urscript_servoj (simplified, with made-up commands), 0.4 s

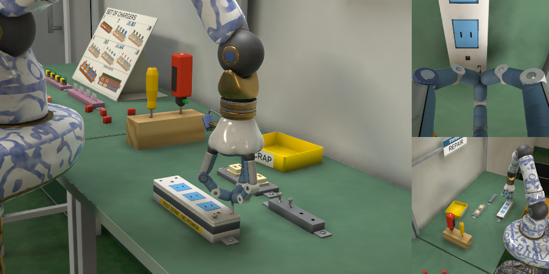R joints 67 40 -12 107 14 35 -33, 167 -437 66, 0 1 -100, 58 -82 -1, 3, tips 0 -10 133, 8 4 133, -8 4 133. Torso joints 589. Base. Camera -674 -937 467, 80 53 -28, 56 -83 3
servoj([1.1636, 0.6996, -0.2135, 1.8642, 0.2423, 0.6126, -0.5754])
rq_move(250)
set_thumb([0.000, -0.010, 0.133])
set_index([0.008, 0.004, 0.133])
set_middle([-0.008, 0.004, 0.133])
set_torso([0.589])
set_base([0.000, 0.000, 0.0000])

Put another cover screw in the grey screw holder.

servoj([1.0948, 0.7557, -0.2220, 1.7140, 0.2371, 0.7088, -0.4875])
rq_move(255)
set_thumb([0.000, -0.005, 0.130])
set_index([0.002, 0.001, 0.128])
set_middle([-0.002, 0.001, 0.128])
set_base([0.000, 0.000, 0.0001])
